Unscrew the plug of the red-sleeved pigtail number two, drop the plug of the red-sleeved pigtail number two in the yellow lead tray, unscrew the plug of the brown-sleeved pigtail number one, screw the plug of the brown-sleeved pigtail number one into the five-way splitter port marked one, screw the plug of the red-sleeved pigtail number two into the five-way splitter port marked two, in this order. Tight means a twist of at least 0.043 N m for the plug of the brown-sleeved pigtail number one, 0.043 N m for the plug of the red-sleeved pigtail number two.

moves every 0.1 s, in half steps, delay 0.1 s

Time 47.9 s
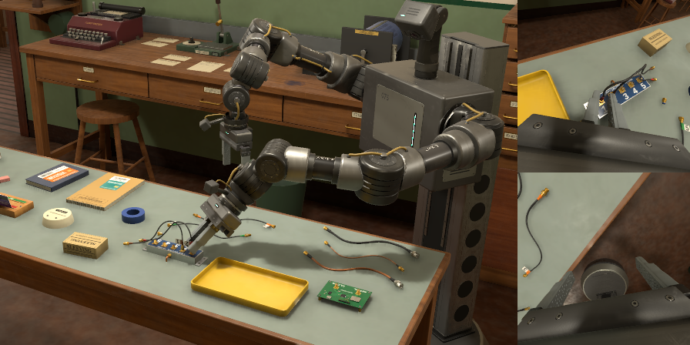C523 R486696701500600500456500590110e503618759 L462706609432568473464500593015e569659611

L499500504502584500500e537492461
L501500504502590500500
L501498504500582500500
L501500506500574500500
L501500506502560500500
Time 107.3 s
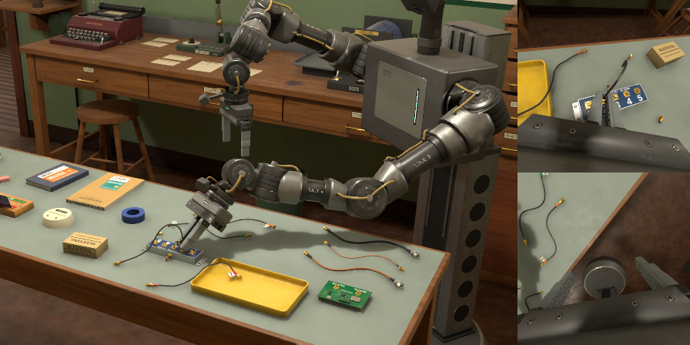C523 R486679701500600500456500590110e503600759 L457707611442568455439500579007e564684640

L500498498500452500500
L500498498500454502500
L500498498502464502510
L500498498502480502508
L500498500502496500500
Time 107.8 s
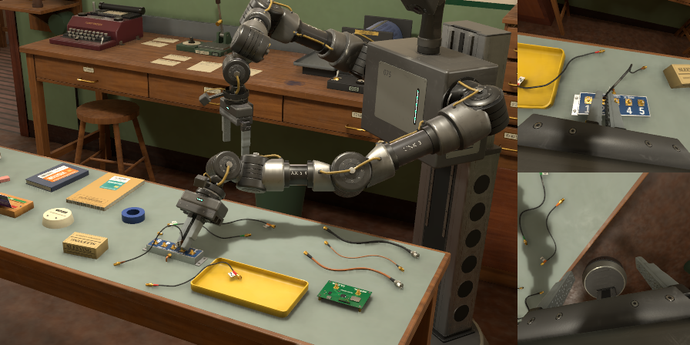C523 R486679701500600500456500590110e503600759 L458707611461568438416500554007e556672650

L498498500500518500500
L498502502500540500500
L497504504500568500500e561586431
L497500504500590500500
L500498500500602502500
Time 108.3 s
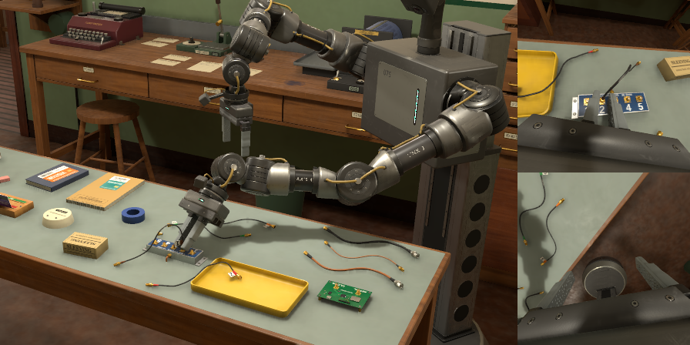C523 R486679701500600500456500590110e503601759 L457707612448569449430500571015e562681642

L500498498500602502500
L502500502500584502500
L501500506500564502485
L500500508502538502500
L499498504502512500500
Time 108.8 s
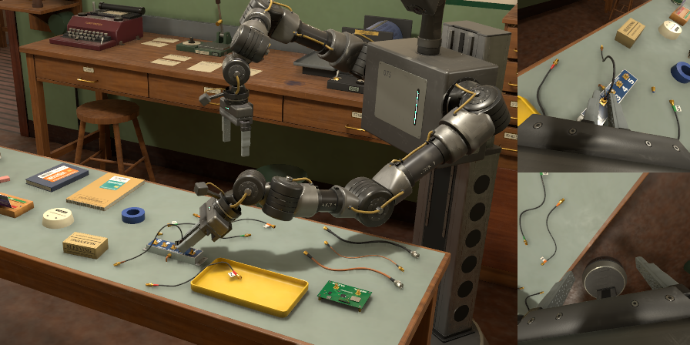C523 R486679701500600500456500590110e503601759 L457707612427568496495500600014e567686635

L500498498500484500500
L501498496500460500500
L501498496500432500500
L501498496502412500500
L500500498504400501500
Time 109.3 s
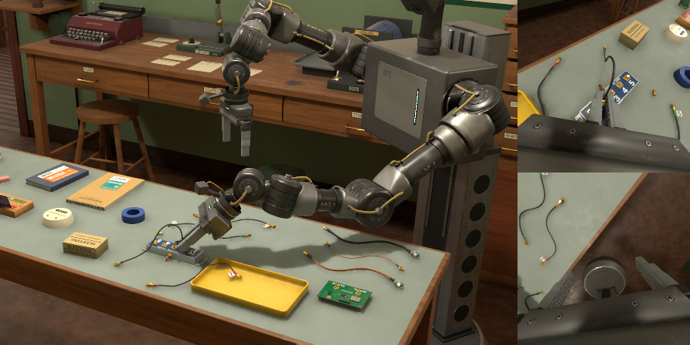C523 R486679701500600500456500590110e503601759 L457707612429568483477501597007e568689637

L502502498506402501500
L502502498504418503500
L502500498504438503510
L502500498504466503508
L500500500502490500500
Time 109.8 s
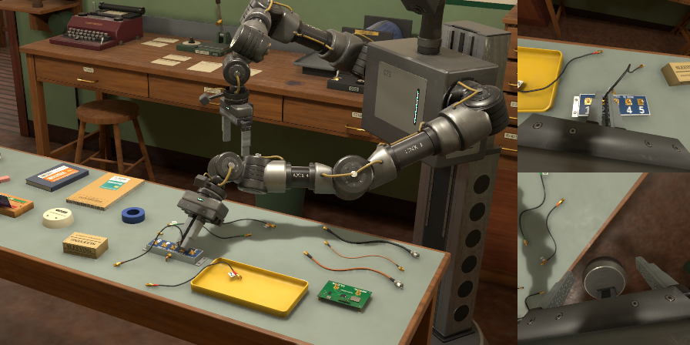C523 R486679701500600500456500590110e503601759 L457707611458568439418500557007e557674648

L500502502502518500500
L497500504500540500500
L498502502500568500500e561586431
L498500502500590500500
L500498498500600500500
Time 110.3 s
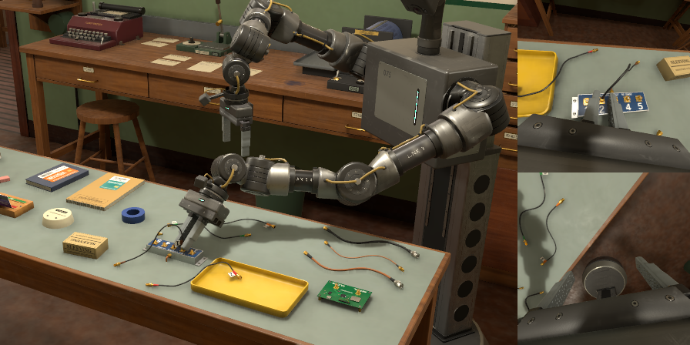C523 R486679701500600500456500590110e503601759 L457707612448568449430500571015e562681643

L500498500500602502500
L499498504500586502500
L500500508500564502485
L500500508502536500500
L499498504502512500500
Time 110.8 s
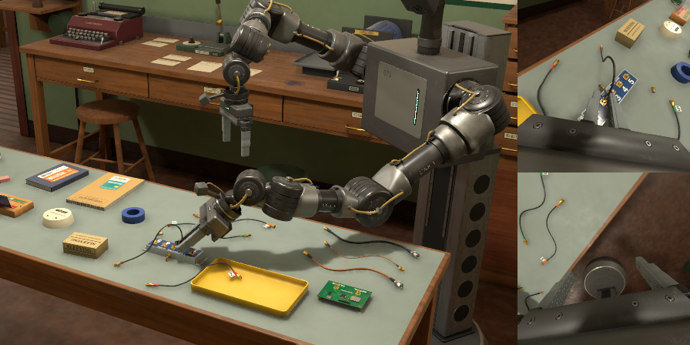C523 R486679700500600500456500590110e503601759 L457707612427568499499500600015e567685635

L500500500502484500500
L499498496500460500500
L499498496500432500500
L499500496502412500500
L500500498504400501500
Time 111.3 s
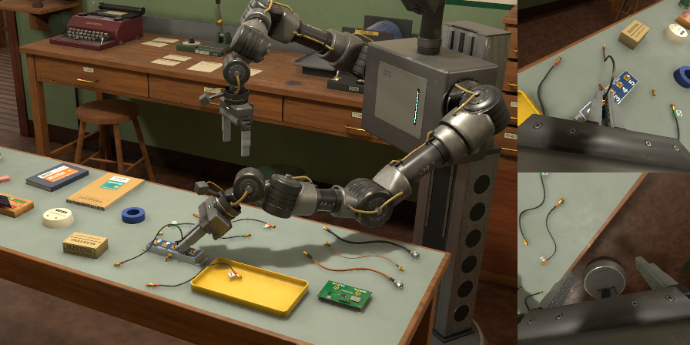C523 R487679701500600500456500590110e503601759 L457707612429568483478501597007e568689638

L500502498504400501500
L502502498504416503500
L502500498502438502500
L502500498504466503500
L500500498502486500500
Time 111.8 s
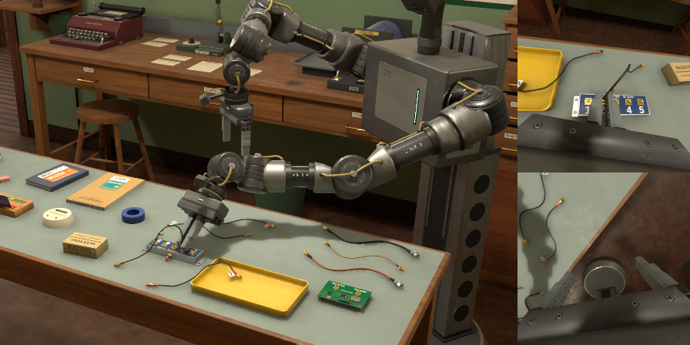C523 R486679701500600500456500590110e503601759 L458707611460568438416500554007e555671651

hold
hold
R500500500
L500500500500500500510
L500500500500500500508
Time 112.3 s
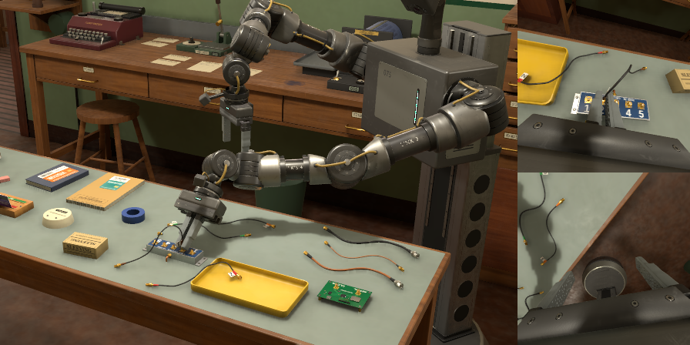C523 R486679701500600500456500590110e503601759 L458707611462568438415500552007e555671652

L500500500500510500500
L500500502500528500500e533552452
L498502502500554500500
L498502502500580500500
L498498500500598502500
